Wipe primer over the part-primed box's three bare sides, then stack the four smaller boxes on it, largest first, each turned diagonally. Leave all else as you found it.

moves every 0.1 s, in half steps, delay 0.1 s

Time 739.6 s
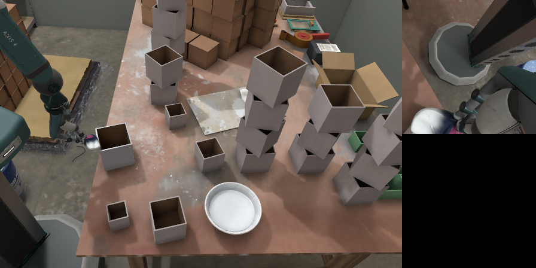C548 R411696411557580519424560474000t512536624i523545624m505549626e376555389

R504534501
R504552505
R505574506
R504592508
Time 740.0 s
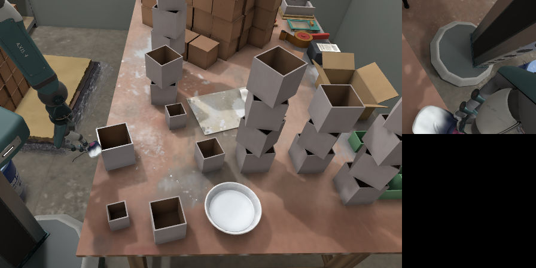C548 R412704410557580519424560474000t512536624i523545624m505549626e384560394

R504602505
R504596501
R507566490
R506532480
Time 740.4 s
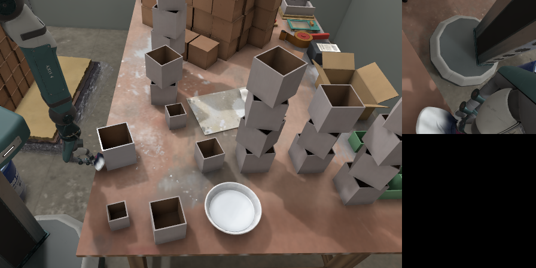C548 R413724411557580519424560475000t512537624i523545624m505549626e397577405

R499512480
R492498487
R483462503
R479426517
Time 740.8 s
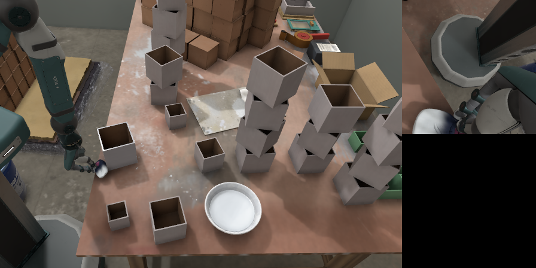C548 R413728407557580519424560475000t512536624i523545624m505549626e401581405

R479410524
R486410527
R496410531
R501414530
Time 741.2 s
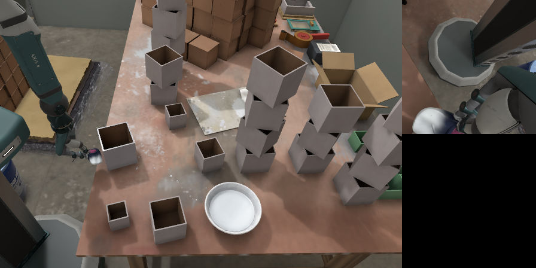C548 R409711412557580519425560475000t512536624i523545624m505549626e387565400

R509444523
R514480512
R517518500
R514546490
